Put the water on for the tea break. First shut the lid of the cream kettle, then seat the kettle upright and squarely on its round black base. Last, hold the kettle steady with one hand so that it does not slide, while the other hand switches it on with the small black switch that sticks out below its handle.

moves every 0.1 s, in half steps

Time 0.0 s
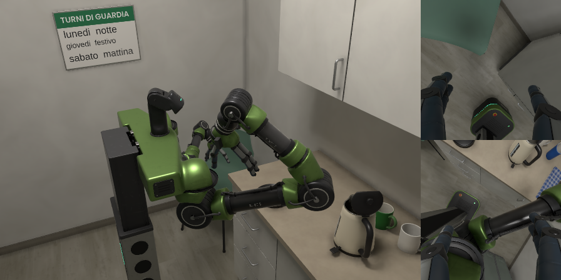C527 R511652488522597505584484447126t500425646i512574647m488574647e570659463 L497788731512599505589491456126t500575645i512426647m488426647e455746653

R497500496t500501500i500499500m500499500 L499498497t500499500i500501500m500501500
R508502498504504502500t500509500i500491500m500491500 L504488497503498495500t500491500i500509500m500509500
R526506503510510503500t500512500i500488500m500488500 L510476498507494490500t500488500i500512500m500512500
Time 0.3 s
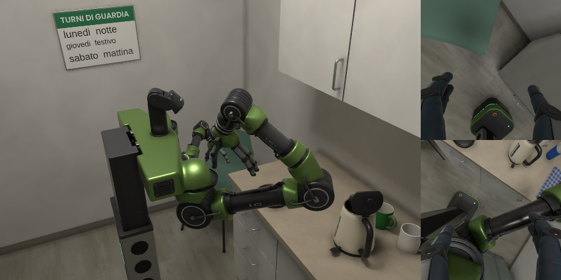C527 R511652488522598505583485447126t500428646i512571647m488571647e570659463 L497788731513599505589491456126t500573646i512429647m488429647e455746652

R549512506518518505500t500511500i500489500m500489500 L519460499515490481500t500489500i500511500m500511500
R570520508526526507500t500510499i500490499m500490499 L527446496520486472500t500489500i500511500m500511500
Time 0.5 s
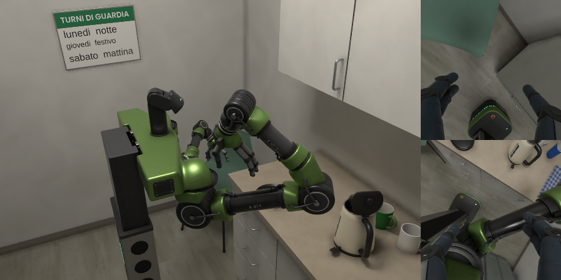C527 R514653489521598508582487444109t500436646i512562647m488562647e570662461 L498786731516598508590489458109t500564646i512437647m488437647e454748651

R584526509531532510500t500511500i500489500m500489500 L534438491523484465500t500489500i500511500m500511500
R590528510534536509500t500511500i500489500m500489500 L538436484526482460500t500489500i500511500m500511500
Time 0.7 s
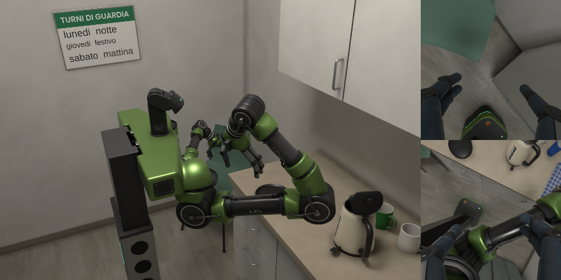C527 R520654490519597514577494437097t500442646i512556647m488556647e571669458 L501781731524596515590484461097t500558646i512444647m488444647e453751648

R592530511536536510500t500512500i500488500m500488500 L541438479527482458500t500489500i500511500m500511500
R592530511536538510500t500511500i500489500m500489500 L542442473526482455500t500489500i500511500m500511500
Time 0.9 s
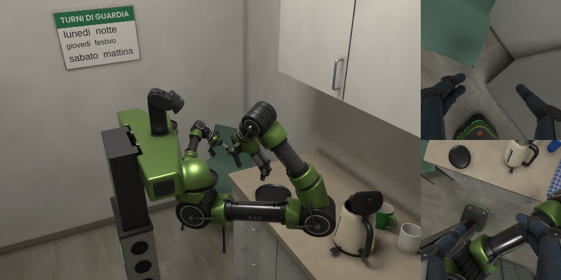C527 R528657491518596521571502429083t500449646i512549647m488549647e570678454 L504776730533592523590477464084t500551646i512450647m488450647e452755643

R594532512536538510500t500500499i500500499m500500499 L545444467526484455500t500489500i500511500m500511500
R596532511536538510500t500507500i500494500m500494500 L549448460525484454500t500489500i500511500m500511500
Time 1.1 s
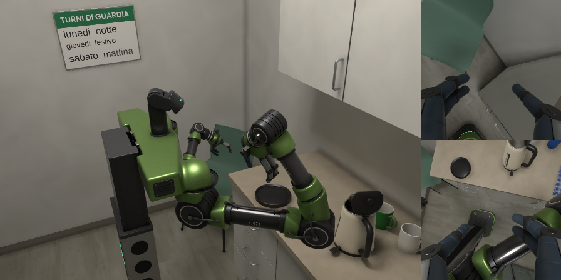C527 R535659492517595528563511423073t500454646i512545647m488545647e570686451 L508772728542585531589469466071t500545646i512457647m488457647e451760638

R601532511536538510500t500504500i500496500m500496500 L552450453523484453500t500489500i500512500m500512500
R605532511536540510500 L553454447521484452500i500507500m500507500
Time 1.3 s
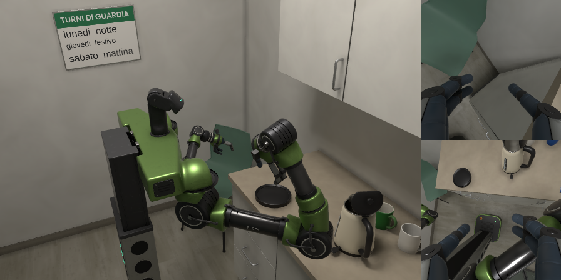C527 R542661494517592535555520419069t500456646i512543647m488543647e568695450 L512768726550578538586461467058t500538646i512463647m488463647e451764632

R610534511534540509500t500506500i500496500m500496500 L555456439521484452500t500493498i500506499m500506499
R616536512534542509500t500515498i500489499m500489499 L557458431519484451500t500496500i500504500m500504500
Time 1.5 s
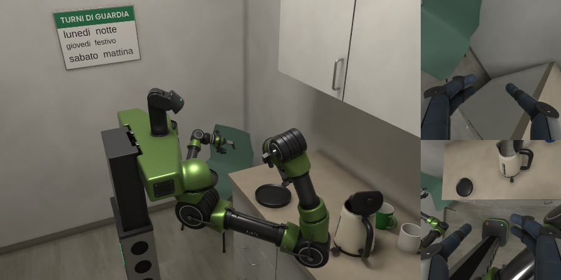C527 R551664495518589541546529416065t500458646i512541647m488541647e567703450 L517764721557569544582452469050t500534646i512467647m488467647e450767625

R623538512531544510500t500505500i500496500m500496500 L558462422518484450500t500493499i500505499m500505499
R631542514528544511500t500497500i500501500m500501500 L560464414515484451500t500486497i500511498m500511498
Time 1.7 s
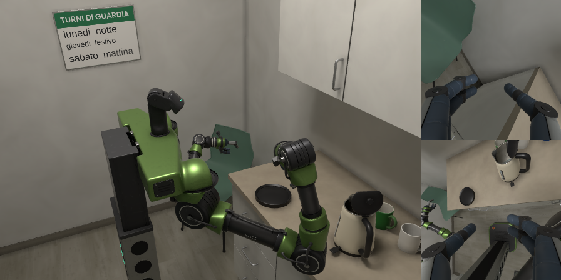C527 R560667496520586546535538414051t500467645i512535646m488535646e565710450 L522761716563559550577444469044t500531645i512469647m488469647e449771617

R637546512521546511500 L560470401513482450500t500497500i500503500m500503500
R638550513517546511500 L561474390509480450500t500503501i500499501m500499501
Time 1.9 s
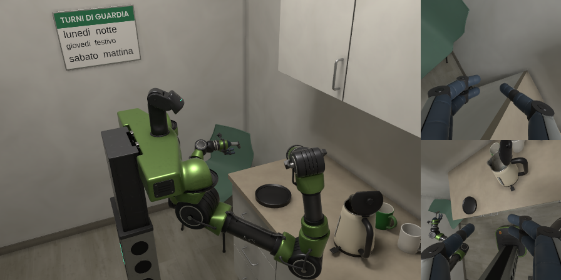C527 R570670497523584550524545414059t500462645i512538647m488538647e564717453 L526758709568549555570435470031t500523644i512475645m488475645e448774608

R639552511511546513500i500502500m500502500 L559482377503478452500
R638554513509544514500t500499500 L556488367500476454500
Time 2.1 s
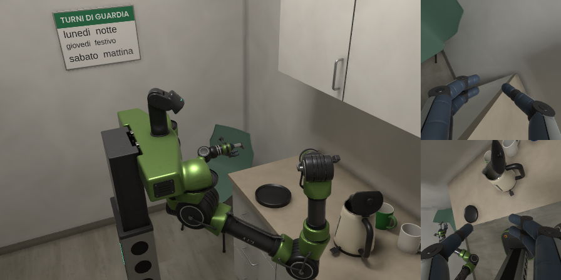C527 R579673498525583550515548413061t500460645i512539647m488539647e563722456 L530757703570541558565429472038t500527645i512473646m488473646e446776599

R638556513504544514500 L547496357493474458500
R640558514500544513500 L541502352488472464500
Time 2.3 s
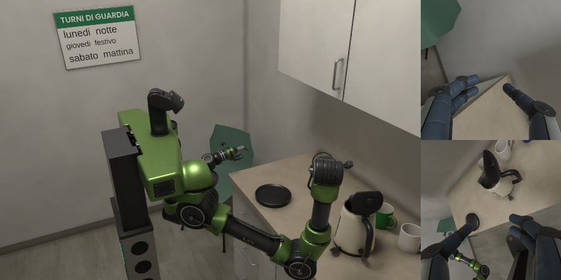C527 R592678499527583548500550414062t500460645i512539647m488539647e562725460 L536755690570531564556420477041t500529645i512471647m488471647e442777589

R640558514494544515500 L531510349483472473500
R638560513491542516500 L524514349479474480500
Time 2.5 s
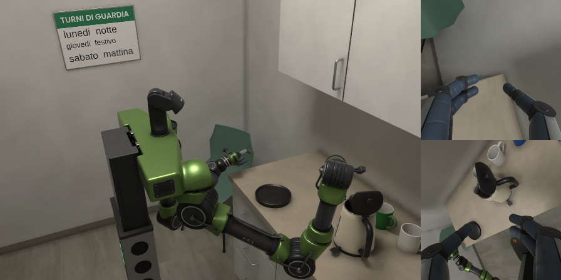C527 R603683499529585545488549414063t500460645i512539647m488539647e562727464 L539755679568528568550415485041t500530645i512471647m488471647e437777581

R625554513490540515500 L516512365480476487500
R607546512489534512500 L510510388479482493500
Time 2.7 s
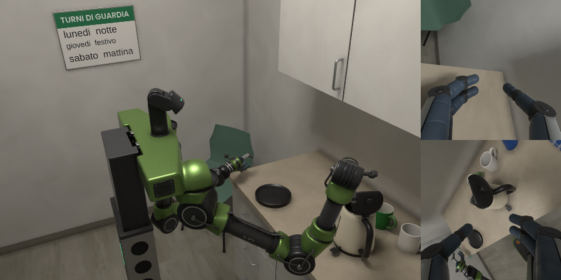C527 R614688500529587540476547415063t500460645i512539647m488539647e563727468 L541757668565529571547412493041t500530645i512471647m488471647e431777577

R589536512490530510500 L506508408480486499500
R578530510489526508500 L502508420481488501500
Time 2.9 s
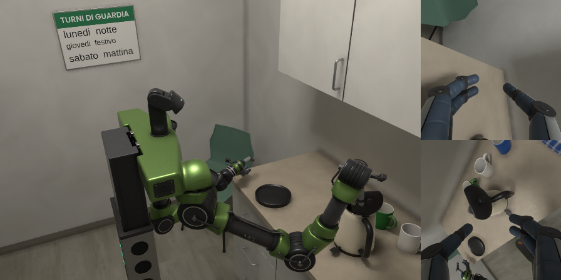C527 R621691501528589535468543416063t500460645i512539647m488539647e563727471 L541757660562531572545411499041t500530645i512471647m488471647e427776576

R587534511489530508500 L504506409477488506500
R603542512488534509500 L506504392470488509500
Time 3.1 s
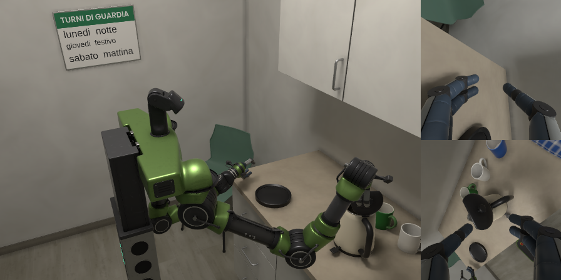C527 R627694501528591530461540417063t500460645i512539647m488539647e564726473 L542758654559535572546412506041t500530645i512471647m488471647e425776577

R603544512490534510500 L506502383467490512500
R589540512491530509500 L505502385467492514500
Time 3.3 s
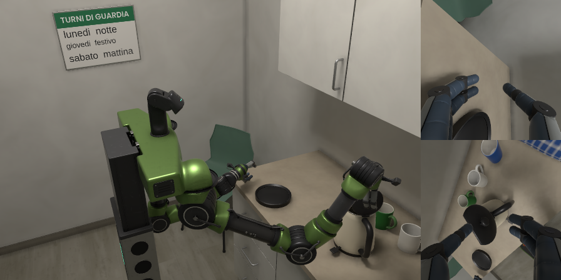C527 R636698502528593525452536420063t500460645i512539647m488539647e565724476 L542758645556543571548413515041t500530645i512471647m488471647e424776579

R560526507493520505500 L502500403472496514500
R531512505 L499500425478498511500
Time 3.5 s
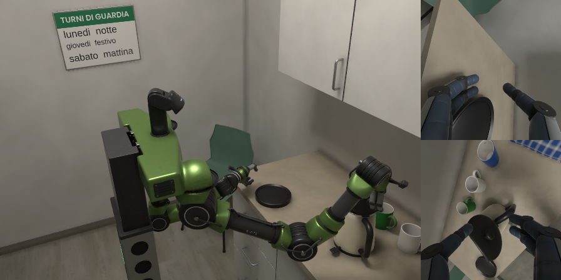C527 R642701502527594522446533423063t500460645i512539647m488539647e566723478 L543758637553550568551417522041t500530645i512471647m488471647e425776582

R512502504498506499500 L496498452485498508500
hold
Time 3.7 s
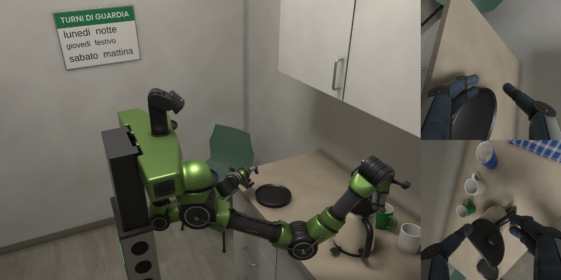C527 R644701503527594520444532423063t500460645i512539647m488539647e566723479 L543758632551555566553419526041t500530645i512471647m488471647e426776583

hold
L499500497
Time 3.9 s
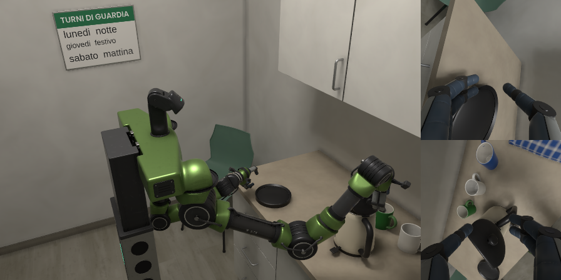C527 R644701503527594520444533424063t500460645i512539647m488539647e566723479 L543758630550556565553420528041t500530645i512471647m488471647e426776583

R497498501
hold
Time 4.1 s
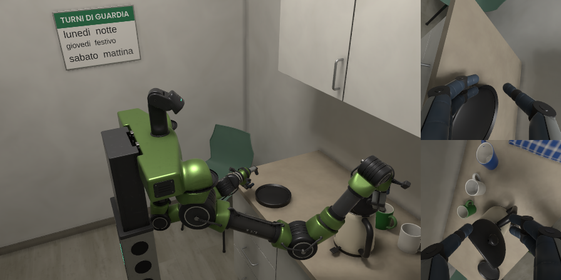C527 R644701503527594520444533424063t500460645i512539647m488539647e566723479 L543758630550557565553420528041t500530645i512471647m488471647e426777583

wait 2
R496496500
R495494502 L495498502
